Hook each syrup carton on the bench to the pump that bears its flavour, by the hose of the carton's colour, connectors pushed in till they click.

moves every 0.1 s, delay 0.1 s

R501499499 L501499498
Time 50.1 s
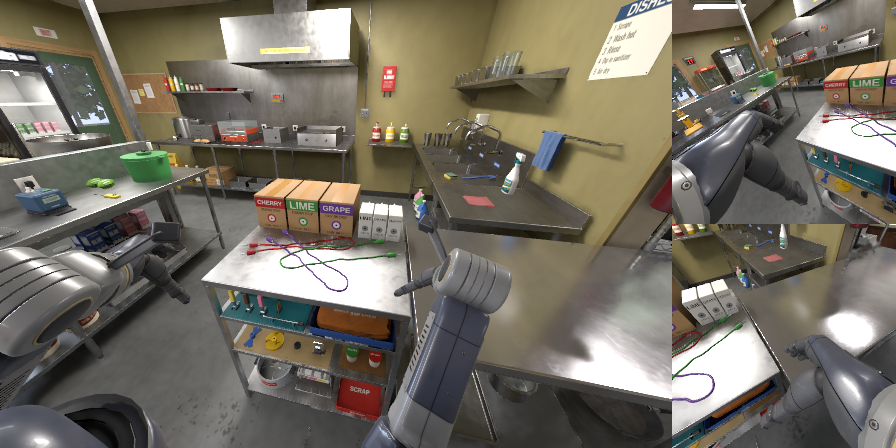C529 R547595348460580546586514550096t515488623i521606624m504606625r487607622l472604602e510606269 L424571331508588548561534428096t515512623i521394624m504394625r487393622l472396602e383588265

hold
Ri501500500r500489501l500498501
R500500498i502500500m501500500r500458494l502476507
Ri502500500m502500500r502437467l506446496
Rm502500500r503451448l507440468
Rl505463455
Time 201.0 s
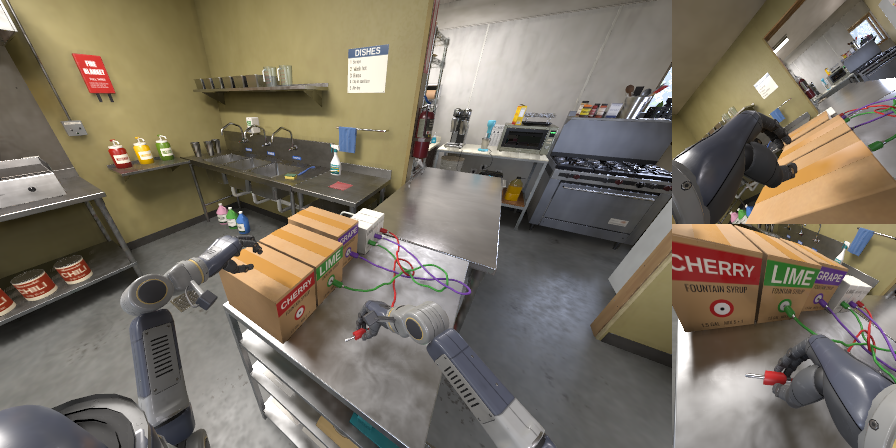C529 R519644354465594500482493598013t514531625i524558626m506559625r490543556l478542550e584621265 L443595373534571562467571437029t515475625i524431626m507431625r490460566l478461559e435635280

R497499496
R499499497501499500500 B501501499
R501499497 B501502499
R503500498 B501503499
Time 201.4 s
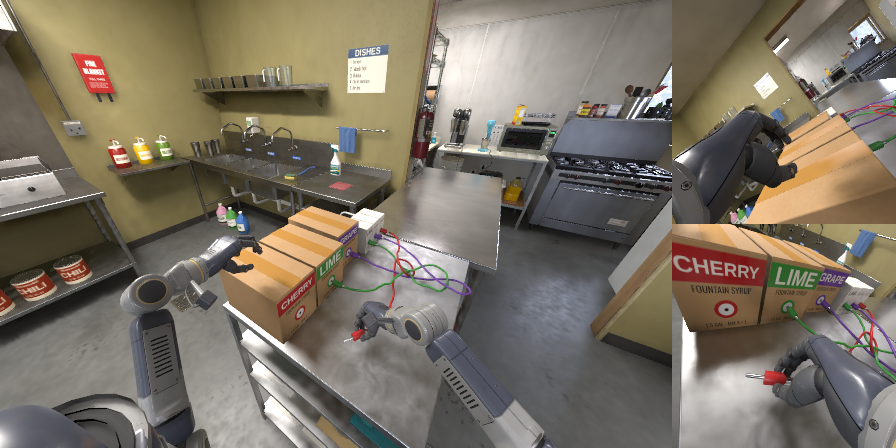C529 R518644353465594500481493598013t514531625i524558626m506559625r490543556l478542550e583621265 L443595373534571562467571437029t515475625i524431626m507431625r490460566l478461559e435635280

R503500498 B501503500
R503499497 B501503500
R503499496e505498499 B500504499
R504499496e505498499 B501505499
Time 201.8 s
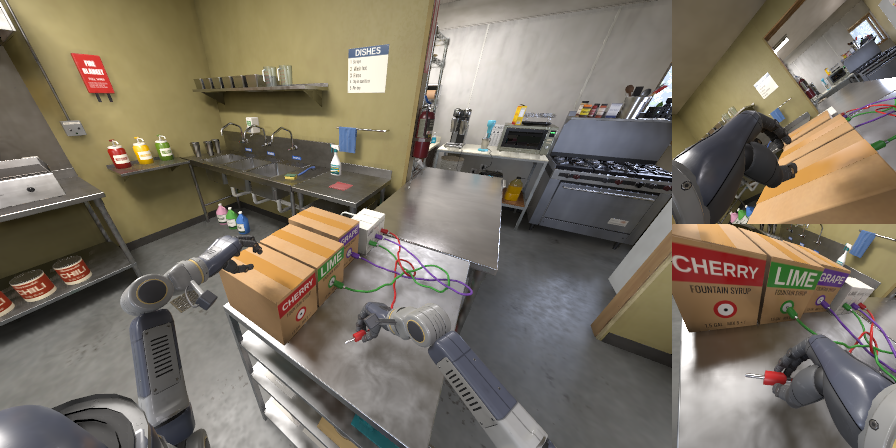C529 R519644352465594500481493598013t514531625i524558626m506559625r490543556l478542550e585621264 L443595373534571562467571437029t515475625i524431626m507431625r490460566l478461559e435635280

R504499496e502500498 B501505499
R504499496 B501505499
R505499496 B501506499
R505499495500499500500 B502506499
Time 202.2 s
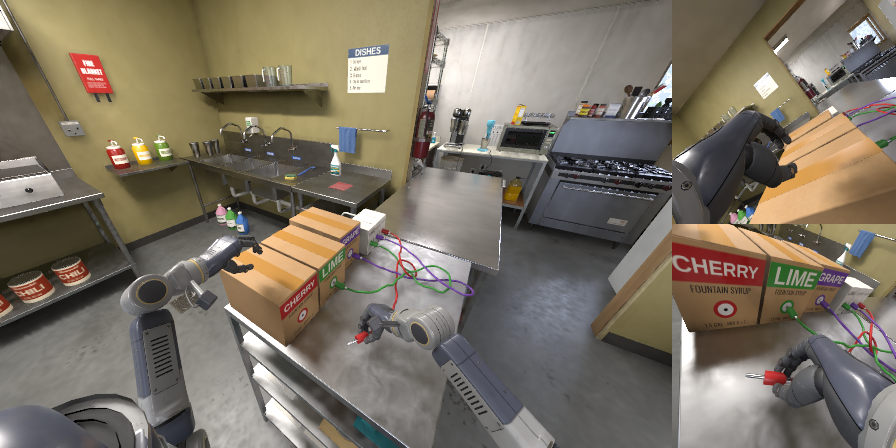C529 R521644351465594500481493598013t514531625i524558626m506559625r490543556l478542550e586621262 L443595373534571562467571437029t515475625i524431626m507431625r490460566l478461559e435635280

R504500495 B502506499
R505500496 B502507499
R506499495 B501508498
R506499495 B501508498
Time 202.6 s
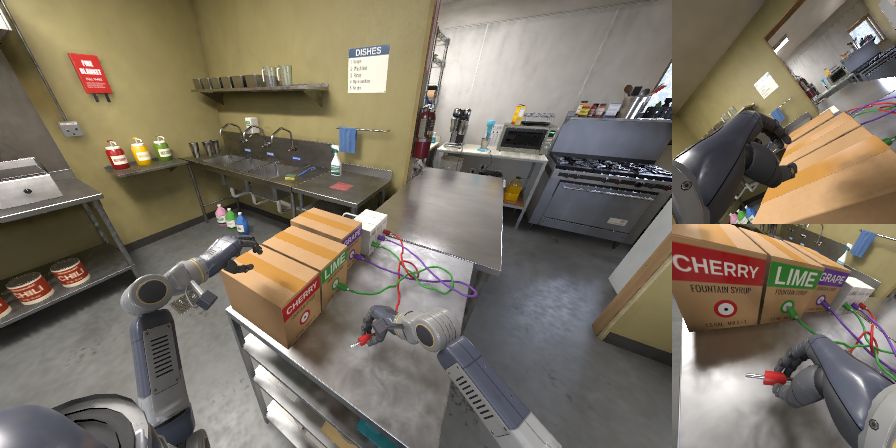C529 R523644349465594500480493598013t514531625i524558626m506559625r490543556l478542550e586622260 L443595373534571562467571437029t515475625i524431626m507431625r490460566l478461559e435635280

R506499494 B502508498
R507499494 B502509499
R507500495 B502509499
R506500494500499500500 B502510498
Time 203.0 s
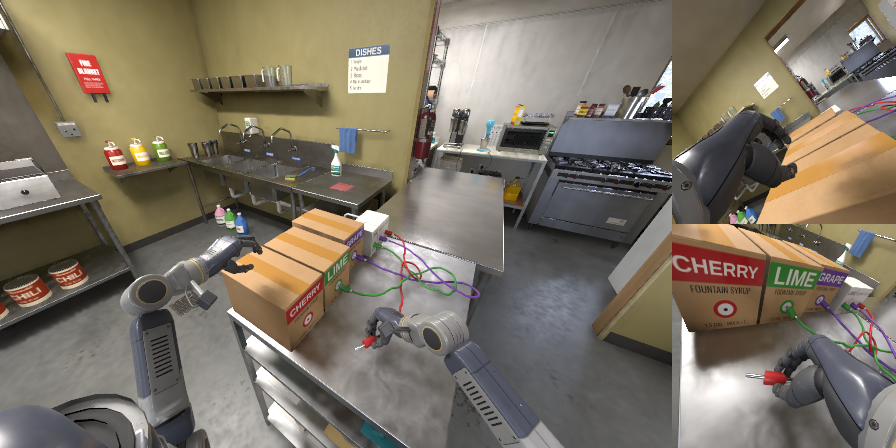C529 R526644347465594500480493598013t514531625i524558626m506559625r490543556l478542550e587623258 L443595373534571562467571437029t515475625i524431626m507431625r490460566l478461559e435635280

R507499493 B503510498
R508499494 B503510498
R508499494 B503511498
R509499493 B502511498
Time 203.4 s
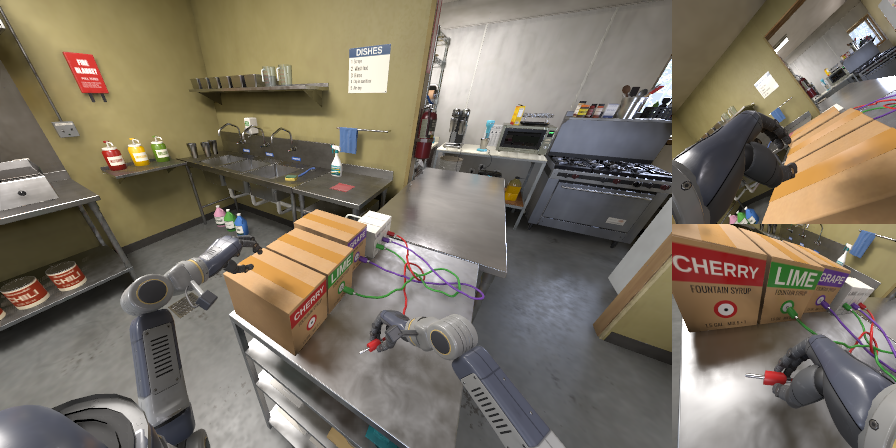C529 R529644345465594500479493598013t514531625i524558626m506559625r490543556l478542550e588625255 L443595373534571562467571437029t515475625i524431626m507431625r490460566l478461559e435635280

R508499492499499500500 B502511498
R508499492 B503512498
R509499493 B503513497
R509500494 B503513497
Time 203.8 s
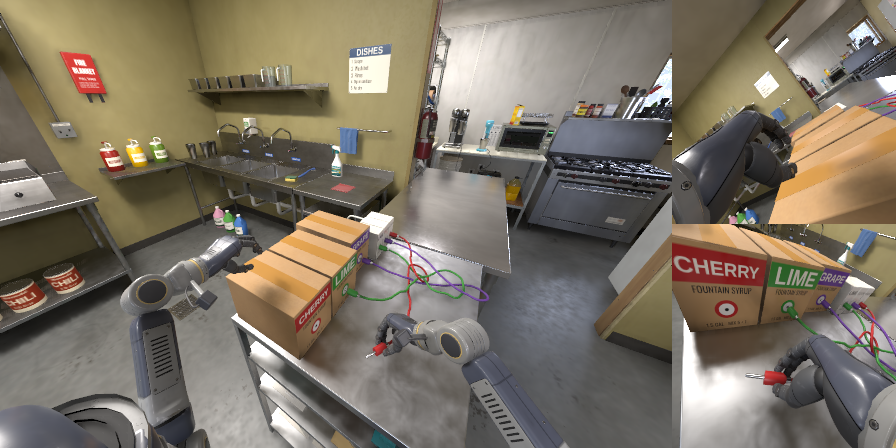C529 R533644342465594499478493597013t514531625i524558626m506559625r490543556l478542550e589626252 L443595373534571562467571437029t515475625i524431626m507431625r490460566l478461559e435635281

R509500493 B503513498
R510499492501499500500 B503513498
R510499492 B503513497
R510499492 B503513497
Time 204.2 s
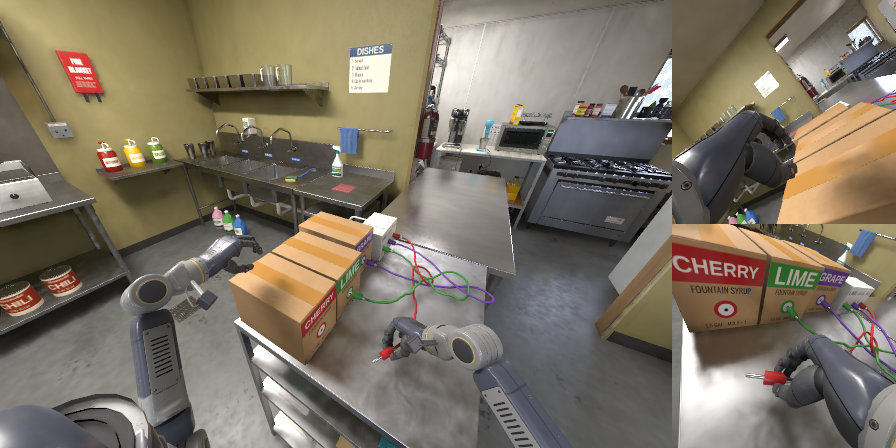C529 R537644339465594499477493597013t514531625i524558626m506559625r490543556l478542550e590627248 L443595373534571562467571437029t515475625i524431626m507431625r490460566l478461559e435635280

R510499492e505500493 B503514498
R510500492499499500500 B503515498
R511500492 B504515497
R511499492 B504515497
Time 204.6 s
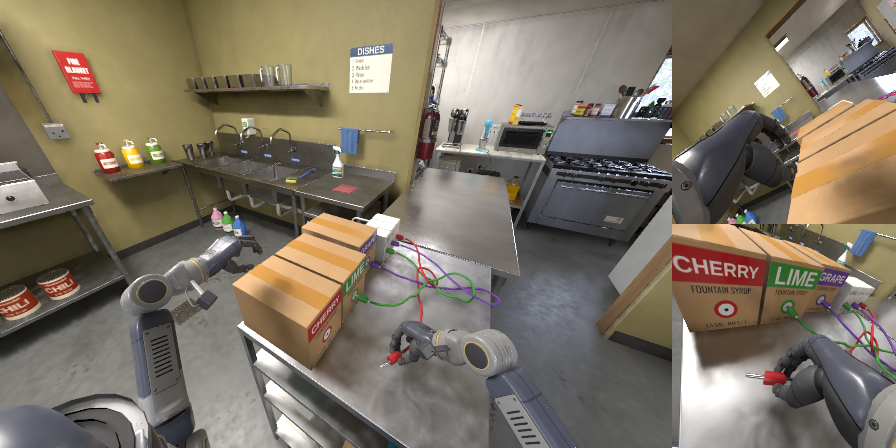C529 R541644336465594498476493597013t514531625i524558626m506559625r490543556l478542550e592627244 L443595373534571562467571437029t515475625i524431626m507431625r490460566l478461559e435635280

R511499492 B503515497
R511499491500499500500 B503515497
R511499491 B504515497
R512499492 B504515497
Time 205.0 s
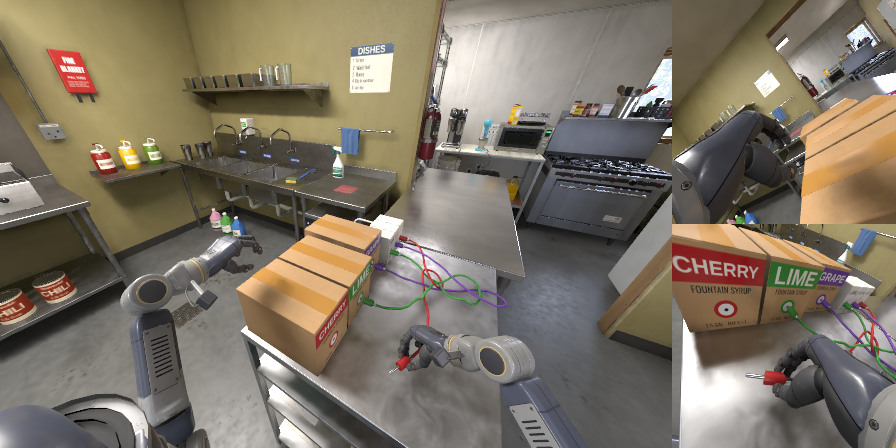C529 R546644333465594498476493597013t514531625i524558626m506559625r490543556l478542550e592629241 L443595374534571562467571437029t515475625i524431626m507431625r490460566l478461559e435635281

R512500492 B503516497
R511500491500499500500 B503516497
R511499491 B504516497
R512499491 B504516497
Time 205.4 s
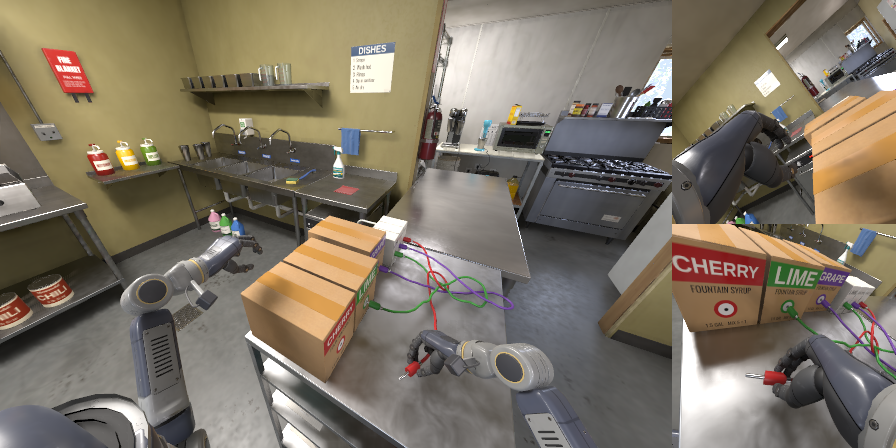C529 R551644330465594497475493597013t514531625i524558626m506559625r490543556l478542550e592630237 L443595374534571562467571437029t515475625i524431626m507431625r490460566l478461559e435635281

R512500491500499500500 B504517497
R512499492 B504517497
R512499492e504500493 B504517497
R512499491e504500492 B504516497
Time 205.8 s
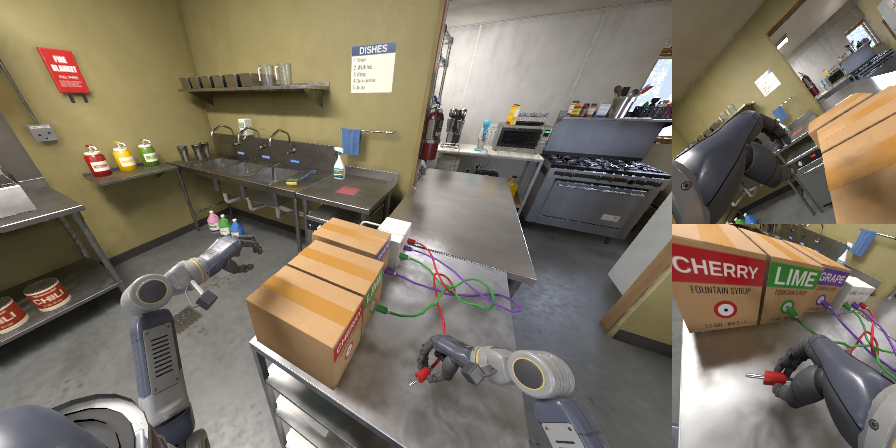C529 R557644326465594497474493596013t514531625i524558626m506559625r490543556l478542550e592630233 L443595374534571562467571437029t515475625i524431626m507431625r490460566l478461559e435635280

R513499491500499500500 B504516497
R513500491 B504517497
R513500491 B503517497
R511499491 B504517497
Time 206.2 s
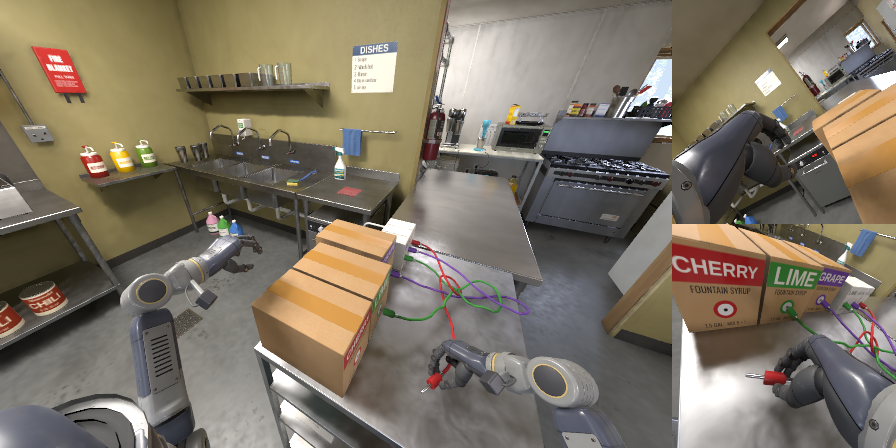C529 R562644323465594497473493596013t514531625i524558626m506559625r490543556l478542550e592630230 L443595373533571562467571437029t515475625i524431626m507431625r490460566l478461559e435635281

R511499491500499499500 B504517497
R513500492 B504517496
R514500492 B504517496
R513499491 B504517497
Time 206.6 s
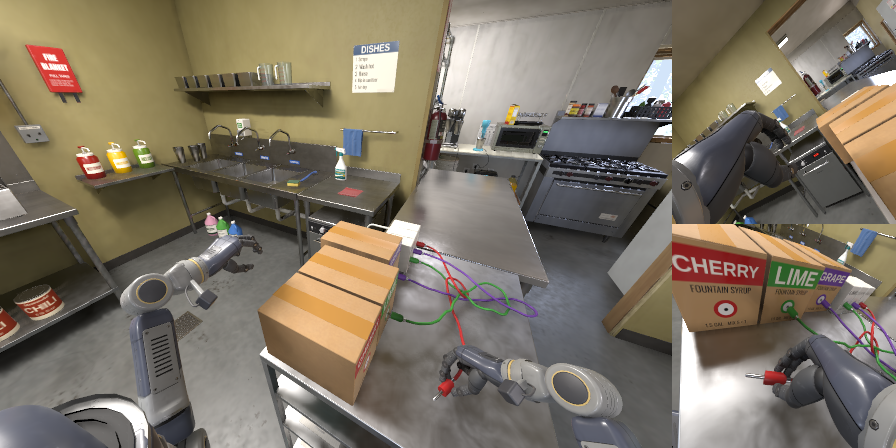C529 R568644319466594496472493596013t514531625i524558626m506559625r490543556l478542550e592631227 L443595374534571562467571437029t515475625i524431626m507431625r490460566l478461559e435635281

R512499491500499500500 B504517497
R512499492 B504517497
R512499492 B504517497
R512500492500499500500 B503516497
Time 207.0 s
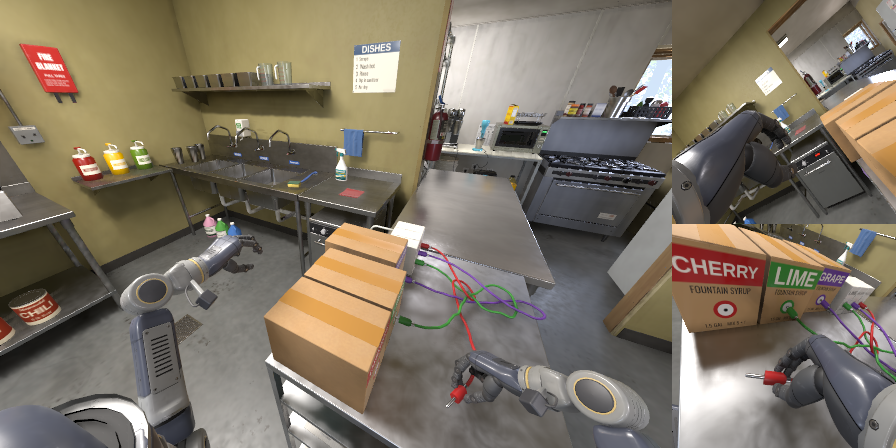C529 R573644316466594496471493596013t514531625i524558626m506559625r490543556l478542550e593631225 L443595374534571562467571437029t515475625i524431626m507431625r490460566l478461559e435635281

R512500492e504498494 B503516497
R512499491 B504516497
R513499491 B504517497
R512499493500499500500 B504517497
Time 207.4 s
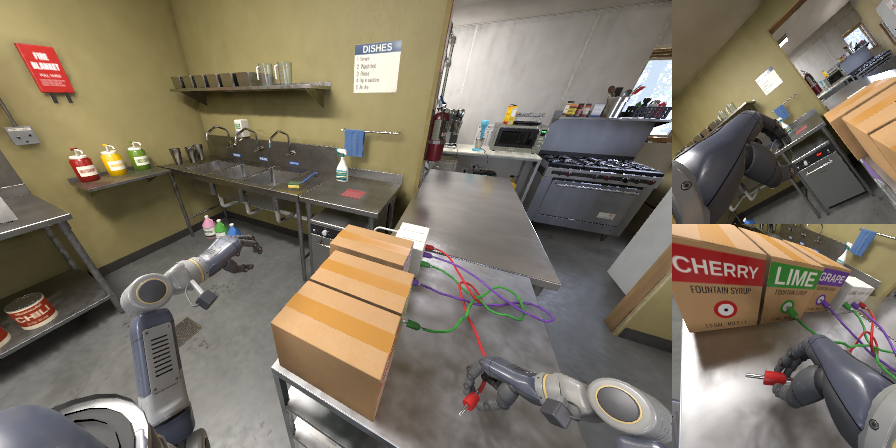C529 R579644313465594496470493595013t514531625i524558626m506559625r490543556l478542550e593630222 L443595374533571562467571437029t515475625i524431626m507431625r490460566l478461559e435635281

R511499493 B504516497
R511500492 B504515497
R512500492500499500500 B503516497
R512499492 B503516497
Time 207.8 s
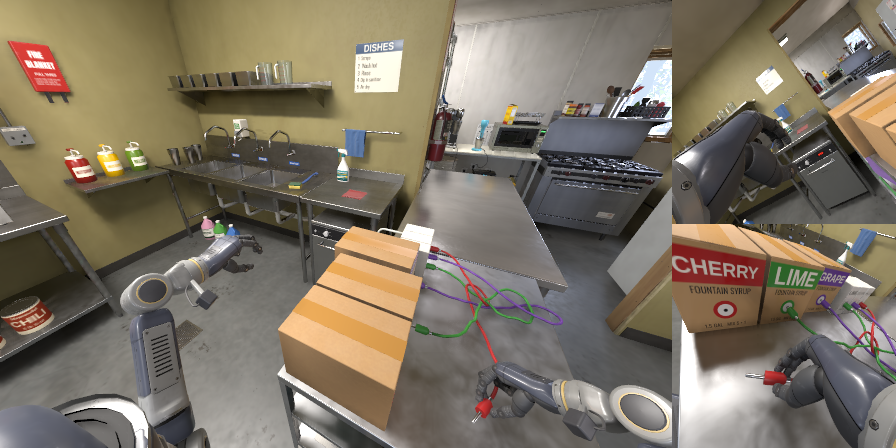C529 R583644310465594495469493595013t514531625i524558626m506559625r490543556l478542550e595630220 L443595374534571562467571437029t515475625i524431626m507431625r490460566l478461559e436635280

R511499492 B504515497
R511499493 B504515497
R512500493 B503515497
R511500493500499500500 B503515497
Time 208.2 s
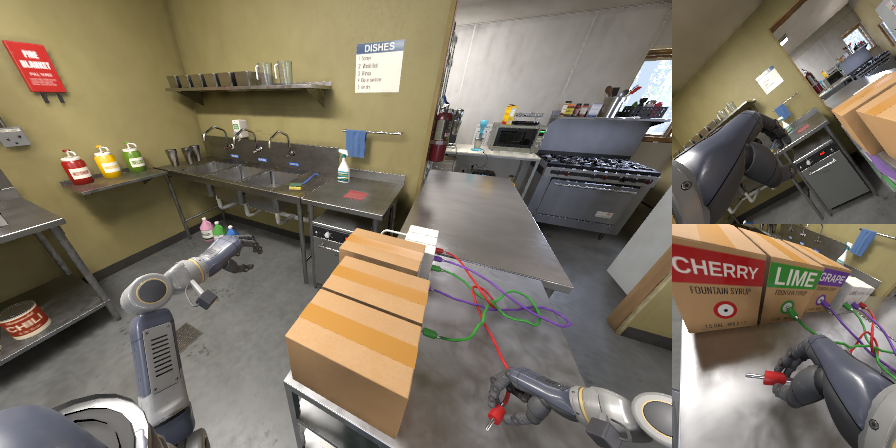C529 R589644307465594495469493595013t514531625i524558626m506559625r490543556l478542550e595629219 L443595374533571562467571437029t515475625i524431626m507431625r490460566l478461559e435635281

R510499492 B504514497
R510499493 B504514497
R511500494e505496496 B503514498
R510500494500499500500 B503514498
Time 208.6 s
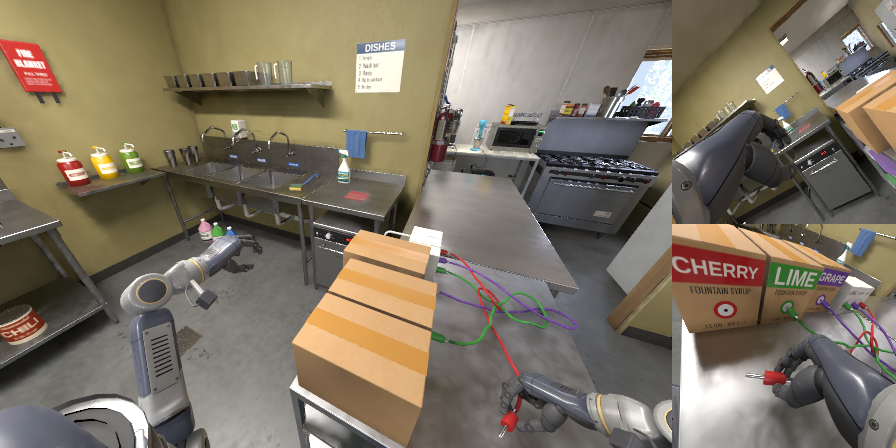C529 R594644304465594495468493594013t514531625i524558626m506559625r490543556l478542550e596628218 L443595374533571562467571437029t515475625i524431626m507431625r490460566l478461559e435635281

R509499493 B503513498
R510499493 B503513497
R510499494 B503513497
R509499494 B503512498
